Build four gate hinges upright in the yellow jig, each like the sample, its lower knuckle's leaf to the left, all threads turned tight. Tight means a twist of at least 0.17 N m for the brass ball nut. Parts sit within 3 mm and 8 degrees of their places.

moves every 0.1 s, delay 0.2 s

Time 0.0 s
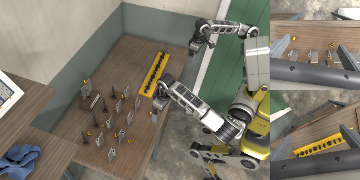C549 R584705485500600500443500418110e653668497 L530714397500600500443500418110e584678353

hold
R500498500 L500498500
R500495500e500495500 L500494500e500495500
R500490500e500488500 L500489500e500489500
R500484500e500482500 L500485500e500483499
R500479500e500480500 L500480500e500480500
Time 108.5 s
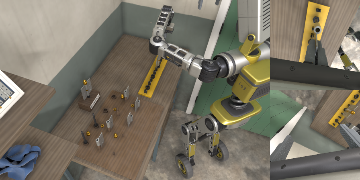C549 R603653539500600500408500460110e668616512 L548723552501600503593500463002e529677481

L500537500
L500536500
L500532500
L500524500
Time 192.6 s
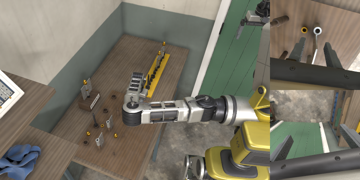C549 R636653462500600500401500511110e679617407 L502753441500600501592500461029e496678371

hold
hold
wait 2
L500483500e500504495
L500464501
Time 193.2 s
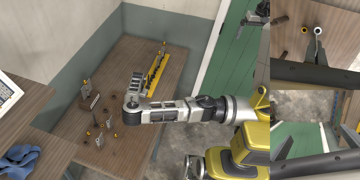C549 R636653462500600500401500511110e679617407 L502753441500600501592500461002e496678371

L502450505
L506445512
L512448525
L517456537
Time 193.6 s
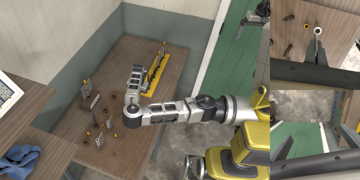C549 R636653462500600500401500511110e679616407 L503737442500600501592501461002e497679369

L521466547499499500500
L523474551
L522480549
L519485543501499500500
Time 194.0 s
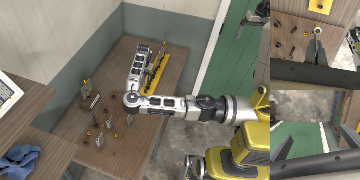C549 R636653462500600500401500511110e679616407 L510720459500600500592500462002e496679386

L513496529
L506507514
L502508504
hold
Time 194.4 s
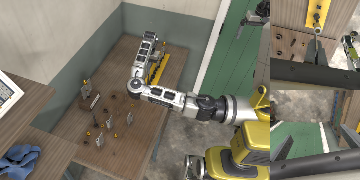C549 R636653462500600500401500511110e679616407 L517716474500600500593500463002e500679406

hold
hold
L499502501
L499505501
L500510501
